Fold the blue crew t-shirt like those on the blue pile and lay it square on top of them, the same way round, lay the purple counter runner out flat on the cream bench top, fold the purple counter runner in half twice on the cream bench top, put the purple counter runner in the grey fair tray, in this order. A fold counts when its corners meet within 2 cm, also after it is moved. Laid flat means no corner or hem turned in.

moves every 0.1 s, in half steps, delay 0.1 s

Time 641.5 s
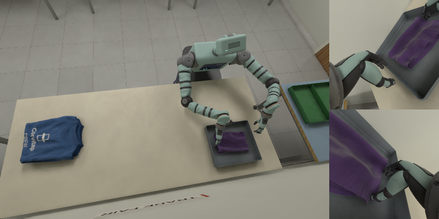C566 R617794321497599489481488402065t514499604i518577605m503577605e563775390 L683770338500600501509499600042t512488605i518433606m504433606e723750420

R500482502
R500478502498498500500t500502500e498484494
R496482502500494500500t497502501
R492490500500492500500t496502501
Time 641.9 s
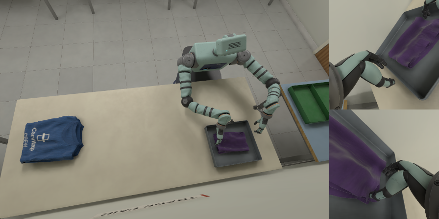C566 R617791321497599488483487402064t517500604i518577605m503577605e563773389 L683770338499600501509499600042t512488605i518433606m504433606e723750420

R490492496500492498500
R488492496500490500500t498501500
R488492496500488500500
R488492496500490500500
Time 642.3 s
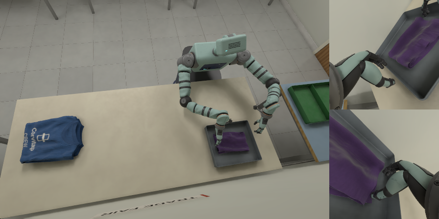C566 R615790320498599488491488401062t513502605i518577605m503577605e559772389 L683770338499600501509499600042t512488605i518433606m504433606e723750420

R490492498500492500500
R492492498500492500500
hold
R498496502
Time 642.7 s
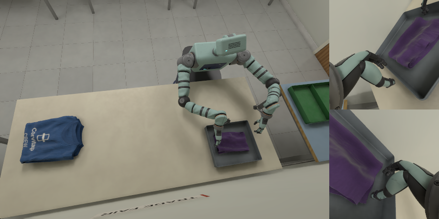C566 R614789319499599488496488401062t513502605i518577605m503577605e556771389 L683770338500600501509499600042t512488605i518433606m504433606e723750420

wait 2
R498502502
R498506500
R498508500
R498510500
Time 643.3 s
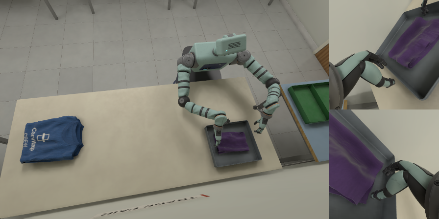C566 R613790318499599488496488401062t513502605i518577605m503577605e556772389 L683770338500600501509499600042t512488605i518433606m504433606e723750420

R498508500
R498506500
R498508500
R498508502
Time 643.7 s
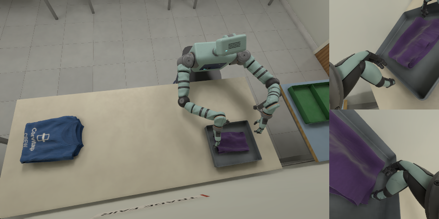C566 R613792318499599488496488401062t513502605i518577605m503577605e556773389 L683770338500600501509499600042t512488605i518433606m504433606e723750420

R500506502
R500502502
R498502504
hold
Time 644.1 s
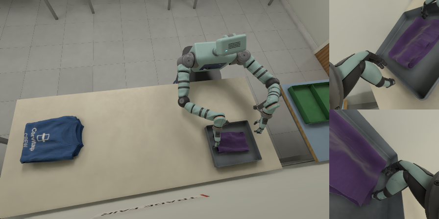C566 R613794318499599488496488401062t512502605i518577605m503577605e556773389 L683770338500600501509499600042t512488605i518433606m504433606e723750420

R498502504
R500502504
R500502506500502500500
R500502508498504500500t501498500
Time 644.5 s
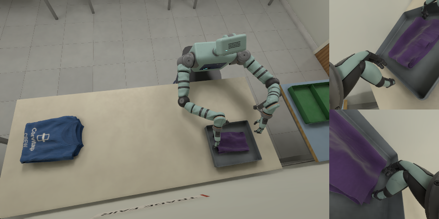C566 R614794318499599488496488401060t512504605i518577605m503577605e557774389 L683770338500600501509499600042t512488605i518433606m504433606e723750420

R500502510498504500500
R502502512500504500500t502496500
R502502512500504500500t502494499
R502502510498504500500t502492499
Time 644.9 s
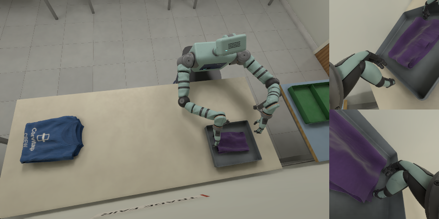C566 R614794320498599488493488401056t511508605i518577605m503577605e557774390 L683770338500600501509499600042t512488605i518433606m504433606e723750420

R502502510498504500500t503490499
R502502512500504500500t503489499
R502502512500506500500t503488499
R504500512t503487499
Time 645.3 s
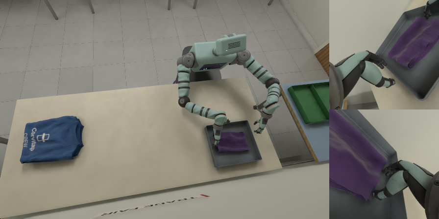C566 R614794321498599488489488401058t512506604i518577605m503577605e558775390 L683770338500600501509499600042t512488605i518433606m504433606e723750420

R504500512498504500500t503488499
R502502512498504500500t503489499
R502502510500504500500
R502502508
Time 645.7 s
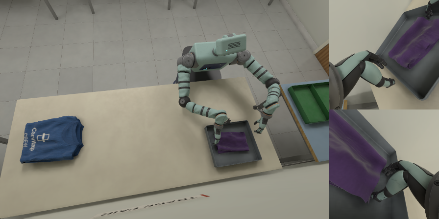C566 R615794323498599488486488402063t513501604i518577605m503577605e559776390 L683770338500600501509499600042t512488605i518433606m504433606e723750420

Rt503493499
hold
Rt503495500
Rt503496500
R500500504t502497499
R500494504
R500486504t502497499
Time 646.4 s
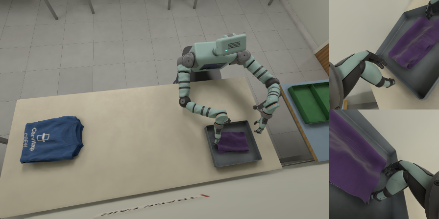C566 R615794323498599489486488402065t514499604i518577605m503577605e559776390 L683770338500600501509499600042t512488605i518433606m504433606e723750420

R498478504t501500500
R498474504t499503501
R498474502t498503501
R500478502t498503501
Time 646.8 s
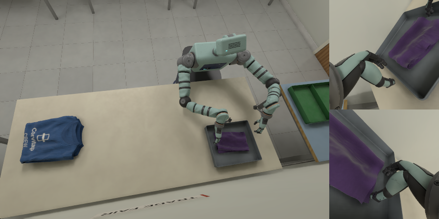C566 R615789323498599488486488402064t514500604i518577605m503577605e560775390 L683770338500600501509499600042t512488605i518433606m504433606e723750420

hold
R498494502
hold
hold
R500498502t500499500i500501500m500501500
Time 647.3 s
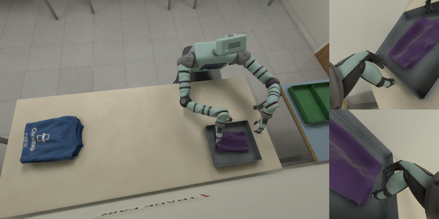C566 R615788323498599488486488402062t513502605i518577605m503577605e560774390 L683770338500600501509499600042t512488605i518433606m504433606e723750420

R504500502500498500500t500497500i500502500m500502500
R506500500502494500500i500502500m500502500
R508500498502494498500t500497500i500503500m500503500
R510498498502492498500t500498500i500503500m500503500
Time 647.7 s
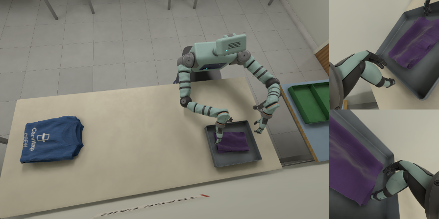C566 R616789322498599489489489401067t513499605i518579605m503579605e561774389 L683770338500600501509499600042t512488605i518433606m504433606e723750420

R512498498502492500500t500497500i500503500m500503500
R512500498502492500500i500503500m500503500
R512500498502492500500t500497500i500503500m500503500
R512500498504492500500t500497500i500503500m500503500
